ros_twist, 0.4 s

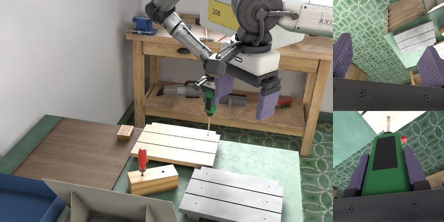R -148 -303 231, 0 0 -100, 25 -97 0, 42. L 461 410 733, 0 0 -100, 0 -100 0, 94. Base. Camera 979 855 1088, -53 -69 -50, -80 60 2

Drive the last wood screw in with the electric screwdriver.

right_twist: {linear: {x: 0.001, y: 0.001, z: -0.022}, angular: {x: 0.00, y: 0.00, z: 0.00}}
right_gripper: {position: 0.032}
left_twist: {linear: {x: 0.000, y: 0.000, z: 0.000}, angular: {x: 0.00, y: 0.00, z: 0.00}}
left_gripper: {position: 0.094}
cmd_vel: {linear: {x: 0.000, y: 0.000}, angular: {z: 0.000}}
